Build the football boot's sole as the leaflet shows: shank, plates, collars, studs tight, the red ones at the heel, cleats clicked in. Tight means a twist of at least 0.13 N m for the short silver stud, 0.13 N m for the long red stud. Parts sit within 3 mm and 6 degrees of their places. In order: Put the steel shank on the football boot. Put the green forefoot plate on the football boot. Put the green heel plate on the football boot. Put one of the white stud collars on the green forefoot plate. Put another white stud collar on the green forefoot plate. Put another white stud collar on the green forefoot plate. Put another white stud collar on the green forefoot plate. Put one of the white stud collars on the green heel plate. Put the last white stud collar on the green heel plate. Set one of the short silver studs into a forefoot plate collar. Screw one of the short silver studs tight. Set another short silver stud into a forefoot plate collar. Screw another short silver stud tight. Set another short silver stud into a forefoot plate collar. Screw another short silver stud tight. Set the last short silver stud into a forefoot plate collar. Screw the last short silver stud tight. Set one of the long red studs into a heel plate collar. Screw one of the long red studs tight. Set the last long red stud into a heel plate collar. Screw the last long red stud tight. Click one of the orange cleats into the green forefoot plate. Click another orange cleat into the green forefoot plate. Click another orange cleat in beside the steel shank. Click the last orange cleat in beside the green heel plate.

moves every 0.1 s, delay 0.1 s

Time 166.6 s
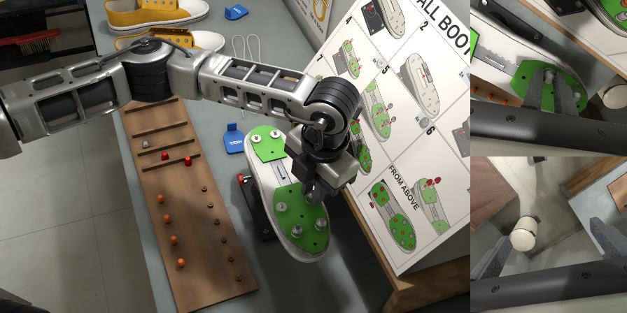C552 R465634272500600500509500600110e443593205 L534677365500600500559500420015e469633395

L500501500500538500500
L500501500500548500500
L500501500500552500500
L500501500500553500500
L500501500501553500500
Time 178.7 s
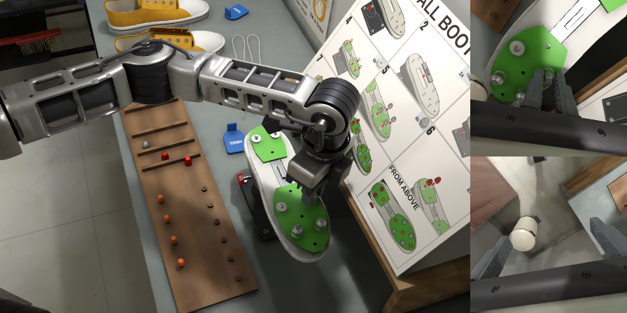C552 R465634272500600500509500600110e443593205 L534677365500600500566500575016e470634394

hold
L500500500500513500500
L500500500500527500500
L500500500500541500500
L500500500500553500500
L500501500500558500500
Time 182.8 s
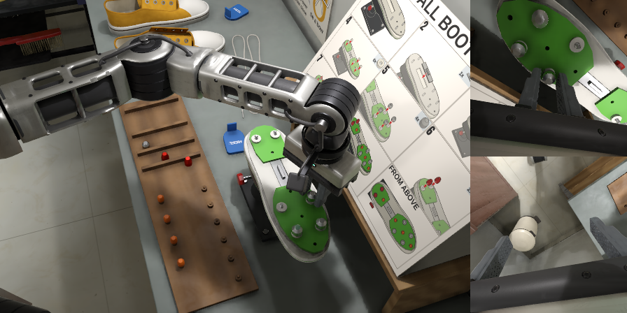C552 R465634272500600500509500600110e443593205 L534678365500600500422500563023e469632395

L500500500500442500500
L500500500500442500500
L500500500500441500500
L500500500500441500500
L500500500500442500500
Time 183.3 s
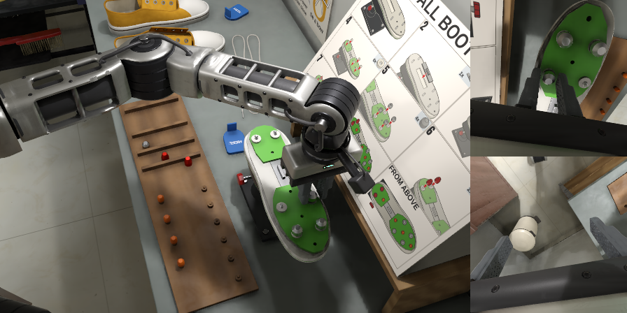C552 R465634272500600500509500600110e443593205 L534678365500600500409500458023e469632395

L500500500500442500500
L500500500500442500500
L500500500500441500500
L500500500500441500500
L500500500500442500500
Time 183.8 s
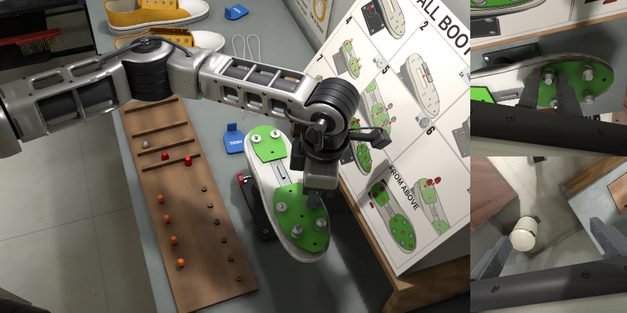C552 R465634272500600500509500600110e443593205 L534678365500600500499500400023e469633395

L500500500500442500500
L500500500500442500500
L500500500500441500500
L499500500500441501500
L499501500500442501500e500499500
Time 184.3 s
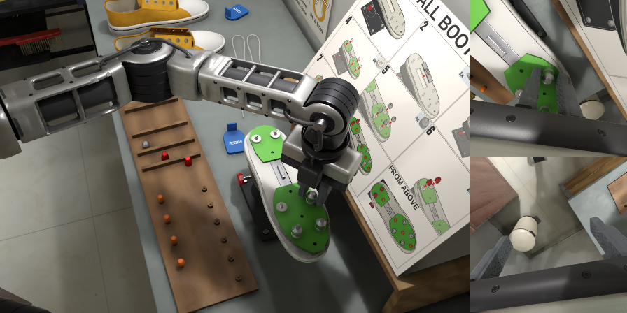C552 R465634272500600500509500600110e443593205 L534678365500600500590500455023e469634395

L500501500500442500500
L501499500500441500500
L500499500500443500500
L500500500500454500500
L500500500500468500486
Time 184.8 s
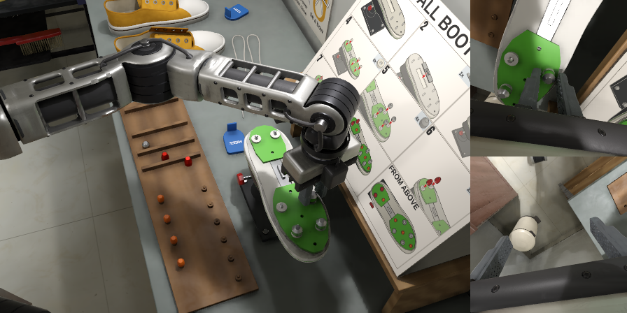C552 R465634272500600500509500600110e443593205 L534678365500600500581500558023e469634395

L500501500500483500500
hold
L500501500500499500500
hold
hold
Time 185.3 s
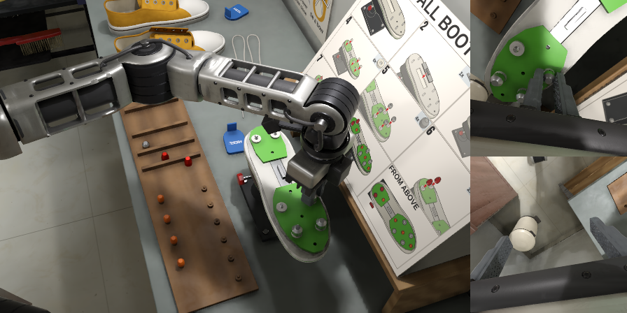C552 R465634272500600500509500600110e443593205 L534678365500600500566500575016e469634395

L500501500500513500500
L500501500500527500500
L500501500500542500500
L500501500500553500500
L500501500500557500500
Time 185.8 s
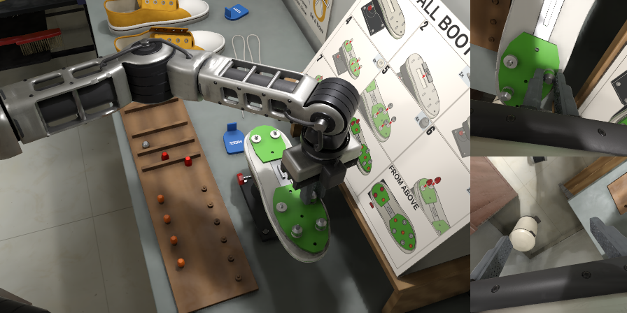C552 R465634272500600500509500600110e443593205 L534678365500600500594500535016e469634395

L500501500500558500500
L500501500500559500500
L500501500500559500500
L500501500500558500500
L500501500500558500500
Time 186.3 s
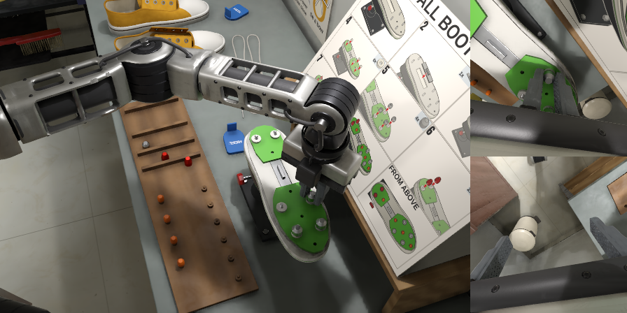C552 R465634272500600500509500600110e443593205 L534678365500600500572500431016e469633395

L500501500500559500500
L500501500500559500500
L500501500500559500500
L500501500500559500500
L500501500500558500500
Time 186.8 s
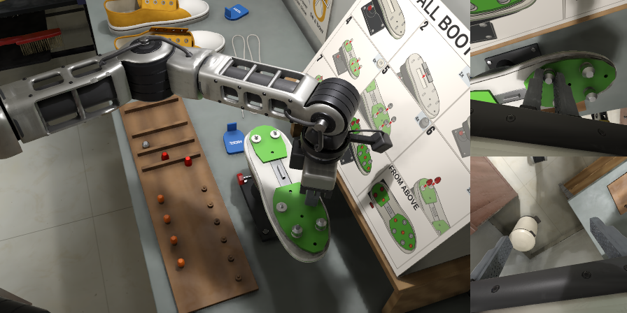C552 R465634272500600500509500600110e443593205 L534678365500600500469500405016e469633395

L500501500500558500500
L500501500500559500500
L500501500500559500500
L500501500500558500500
L500501500500558500500
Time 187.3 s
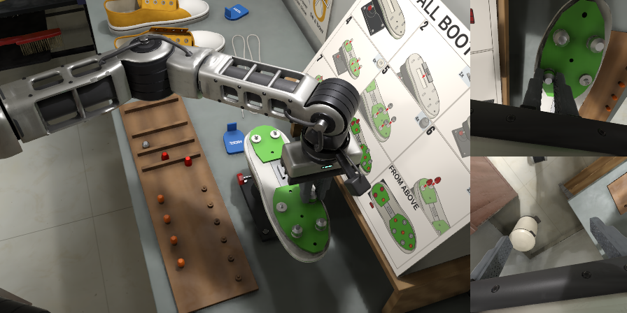C552 R465634272500600500509500600110e443593205 L534678365500600500401500486016e469632395

L500501500500559500500
L500501500500559500500
L500501500500558500500
L500501500500558500500
L500501500500559500500
